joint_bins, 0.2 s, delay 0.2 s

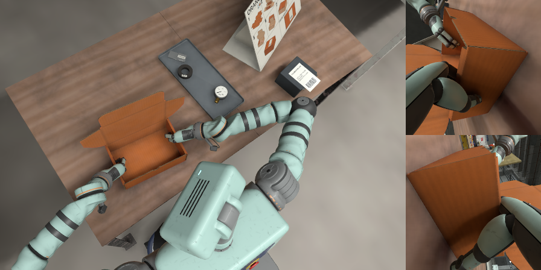R joints 50 74 -63 133 24 -26 25, 449 -117 36, 57 19 -80, 14 94 32, 38, tips 8 -8 103, 17 42 103, 4 42 101. L joints 55 69 -53 133 67 -52 -7, 454 118 53, 54 -1 -84, 0 100 -1, 3, tips 11 -39 102, 15 -54 105, 2 -56 103. Torso joints 178. Base. Camera 119 131 1179, 22 -29 -93, -57 -81 12

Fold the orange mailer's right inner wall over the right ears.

129 126 126 127 128 124 128 70 128 128 128 128 128 128 128 125 124 128 128 128 128 128 128 128 1 128 128 128 128 127 129 128 128 128 128 128 128 128
